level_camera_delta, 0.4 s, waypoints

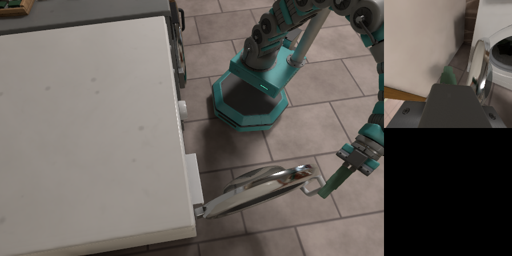R 335 602 114, -58 56 -59, -58 23 78, 0. Camera 1277, -2 89 46, 100 3 0

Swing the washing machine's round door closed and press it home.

R551577519504494490500
